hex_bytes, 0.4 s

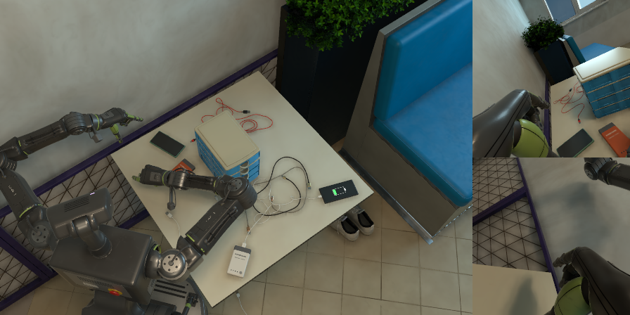R -401 1738 916, -32 84 44, -93 -36 2, 64, tips 15 -7 124, 15 100 125, 6 44 74, -10 40 66, -21 39 59. L -435 1524 1017, 36 93 6, -68 31 -66, 67, tips 15 9 124, 15 -102 125, 6 -43 74, -10 -41 66, -21 -39 60. Base. Camera 1812, -2 86 50, 100 2 0

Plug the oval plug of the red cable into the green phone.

6496997F78D079DA9C5628008008008008008008008008008008008008008008006F251FA2A7FE8216784C5800800800800800800800800800800800800800800800800800800
